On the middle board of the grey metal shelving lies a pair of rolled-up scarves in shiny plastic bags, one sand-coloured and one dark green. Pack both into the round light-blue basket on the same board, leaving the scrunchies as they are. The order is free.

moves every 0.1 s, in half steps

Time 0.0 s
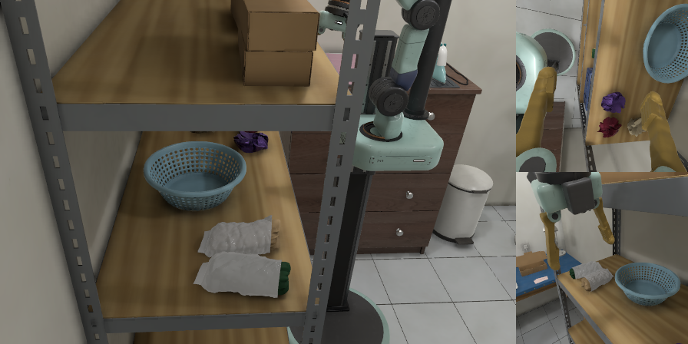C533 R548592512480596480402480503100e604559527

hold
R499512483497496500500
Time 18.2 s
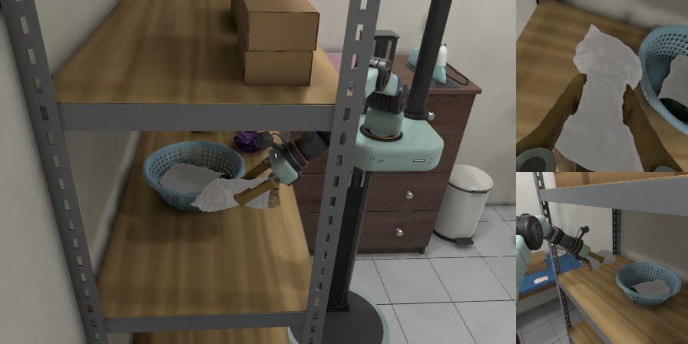C533 R497636442422563494492501600034e570584487

R431502571503512497500
R426498580502514499500
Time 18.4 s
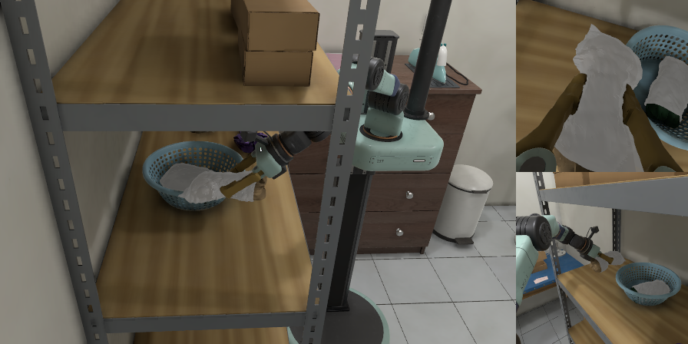C533 R490637450423564498497500600034e567584489

R427496588502516499500
R430496588503516500500
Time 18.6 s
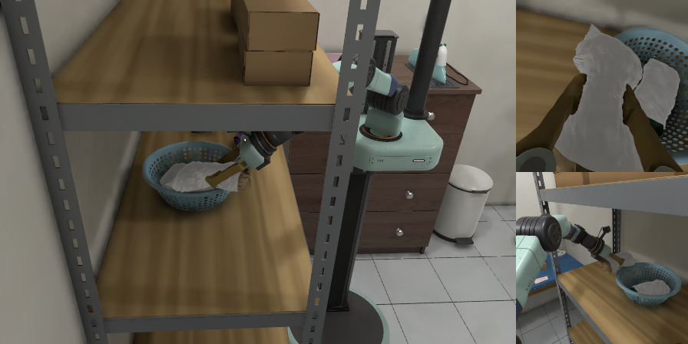C533 R484636457423564501501500600034e563584492

R432504588503516500500
R436518586506516501500
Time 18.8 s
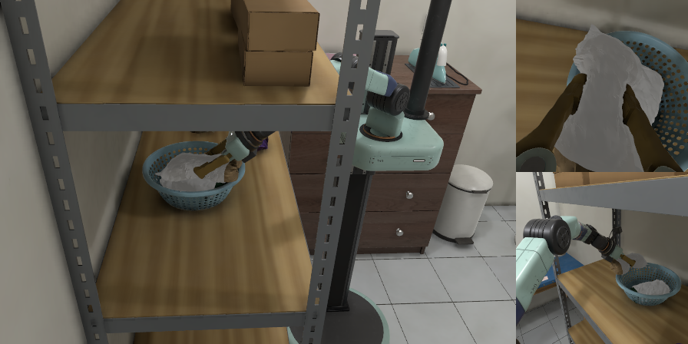C533 R474637469424564507508499600034e559586495

R445536575510514497500
R458552560513512494500
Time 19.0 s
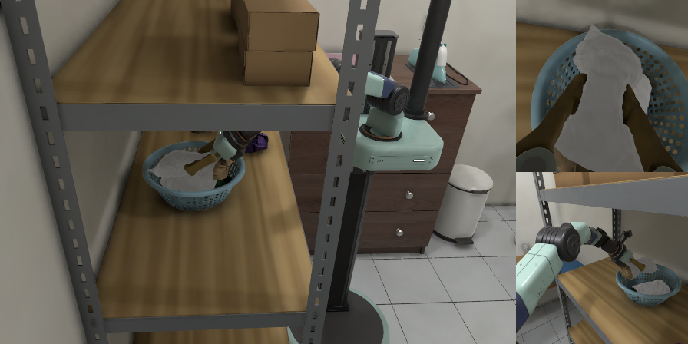C533 R469642477426565513513494599033e555590497

R473560540513508494500
R486560521512506496540
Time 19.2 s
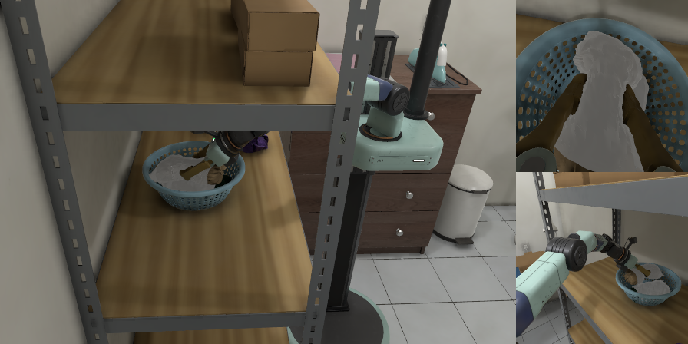C533 R466648481427566519515489598033e551597497

R495552509509504495540
R500538503506502498540
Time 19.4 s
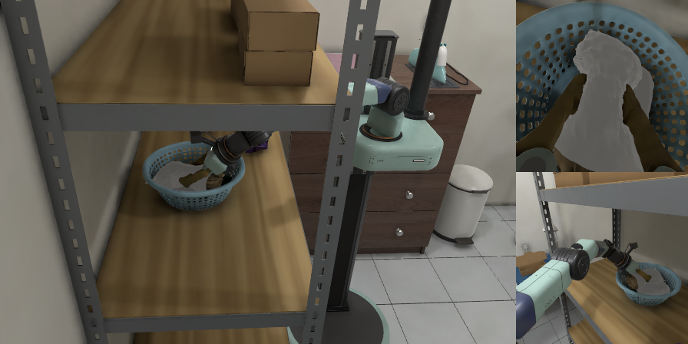C533 R466653481429567521516486598033e550604496

R501520502504500499540
R501508502502500499540
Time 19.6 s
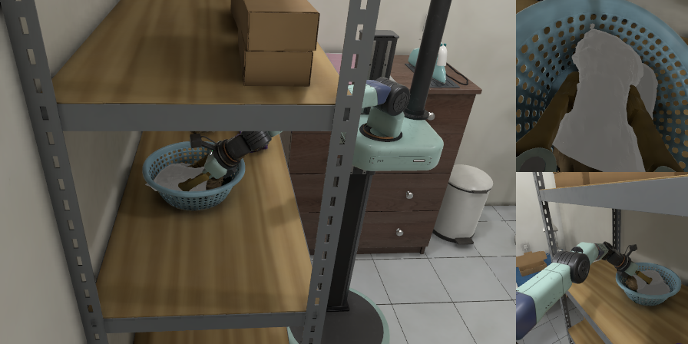C533 R466655481429566522516485597057e550606496

R500504500500500500529
R500500500
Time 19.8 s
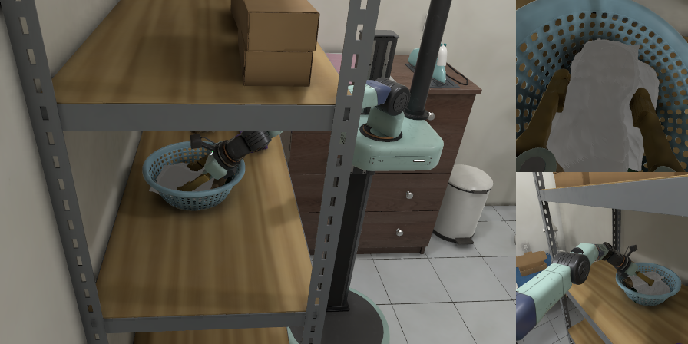C533 R466655481429566522517485597073e550607496

hold
hold
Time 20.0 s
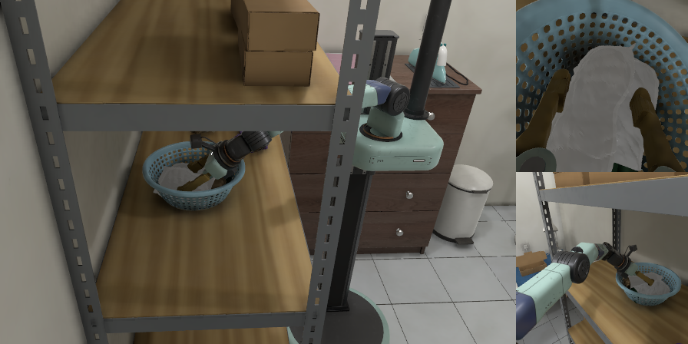C533 R466655481429566522516485597076e550606496

hold
hold
hold
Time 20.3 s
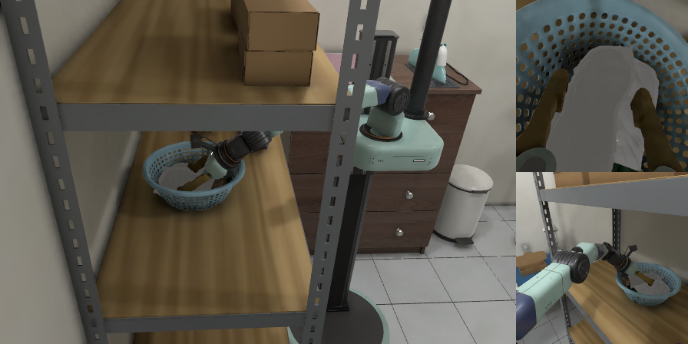C533 R466655481429566522516485597076e550606496

R507480497501500502500
R518458493504500502524
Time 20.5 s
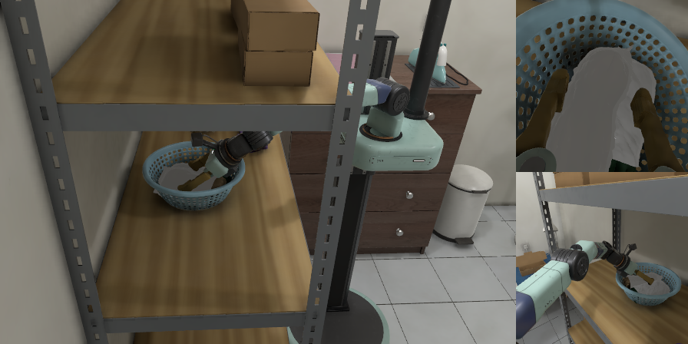C533 R467652481428566523517484597081e550604496

R541444484506500501500
R564440477506500498500
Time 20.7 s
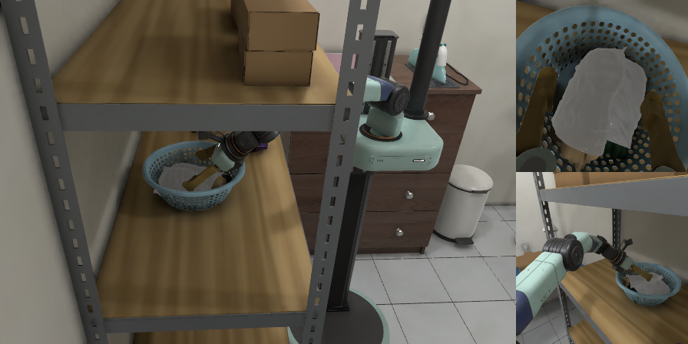C533 R472646479428565524516482597100e553597495

R581442473
R590448471503498497500
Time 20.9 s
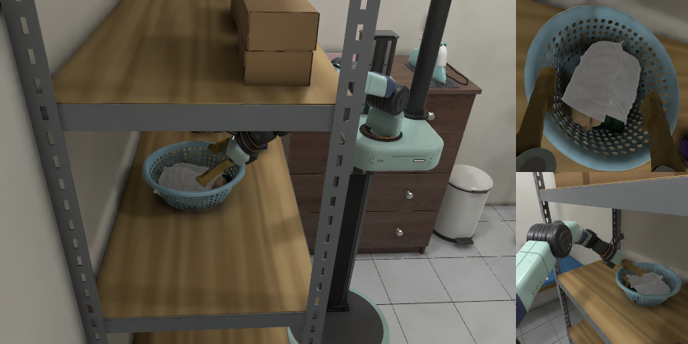C533 R479641477428565524516481597100e558588494

R593454471502498496500
R589460474502498496500
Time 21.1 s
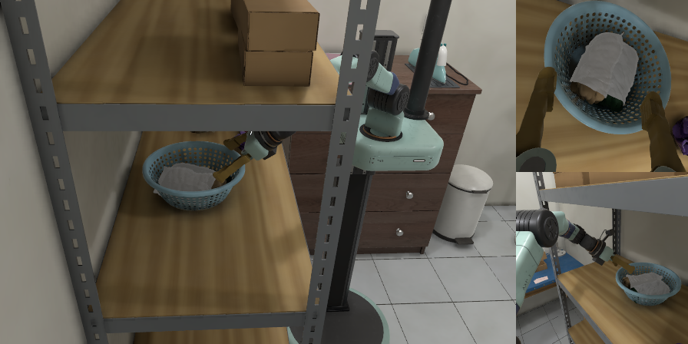C533 R491635473429566524514480597100e564581494

R579470480502498496500
R563478485500498497500
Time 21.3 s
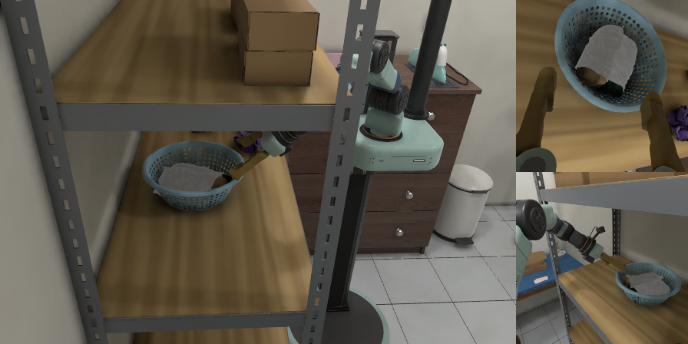C533 R499632471429566523513480597100e569576494

R535488492
R512496498500500497500
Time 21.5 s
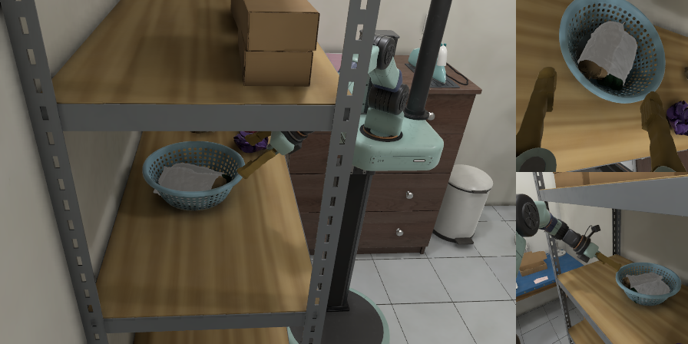C533 R502631470429566523513480597100e572574495

hold
hold
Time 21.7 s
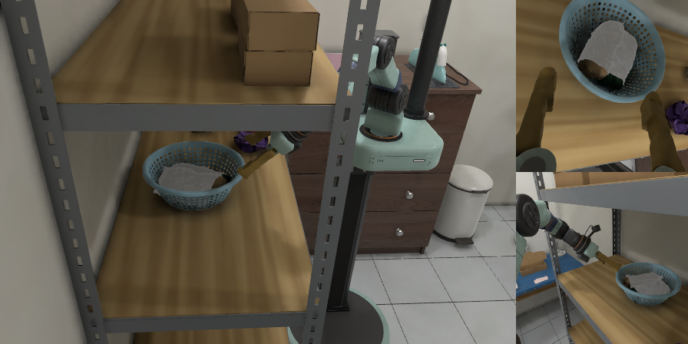C533 R502631470429567523513480597100e572574495

hold
hold
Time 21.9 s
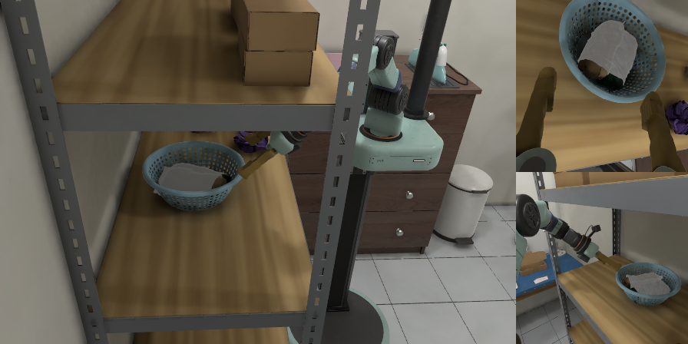C533 R502631470429567523513480597100e572574495

hold
hold
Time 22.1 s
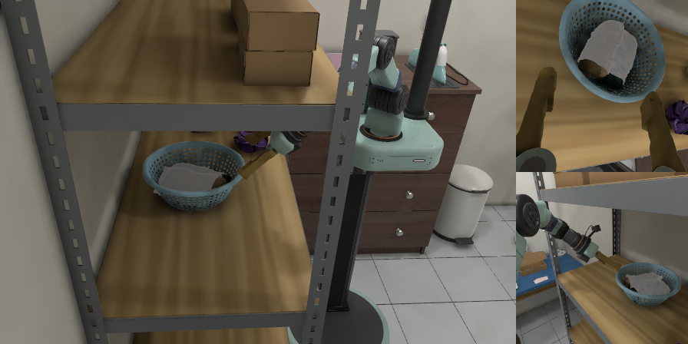C533 R502631470430567523513480597100e572574495

hold
hold
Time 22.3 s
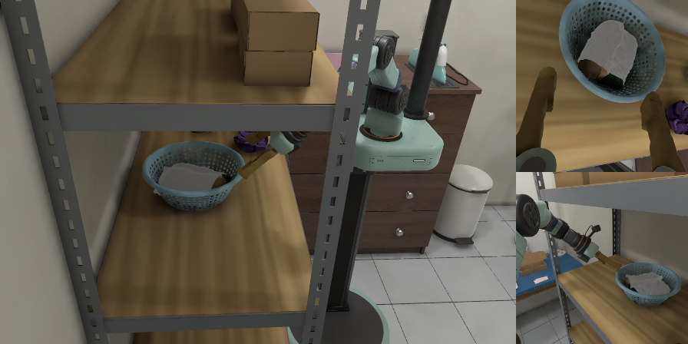C533 R502631470430567523513480597100e572574495

hold
hold
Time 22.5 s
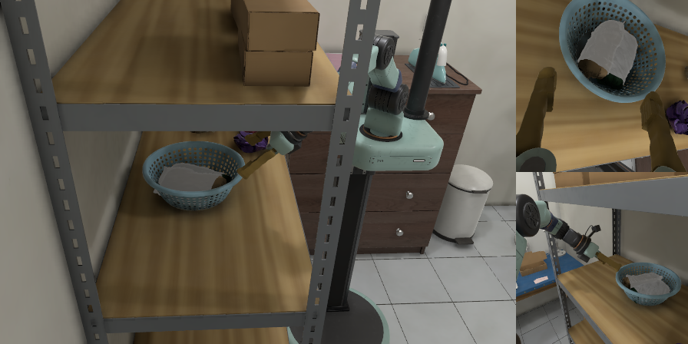C533 R502631470430567523513480597100e572574495

hold
hold
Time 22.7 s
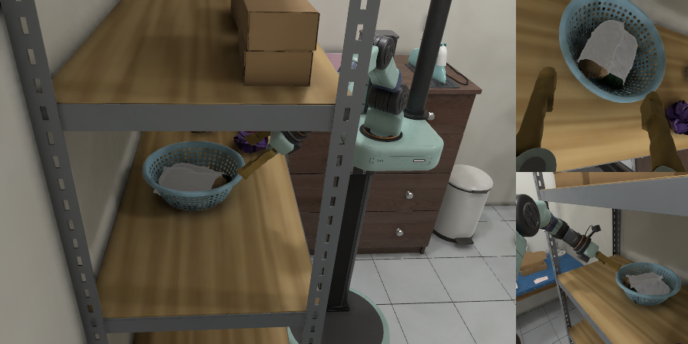C533 R502631470430567523513480597100e572574495

done
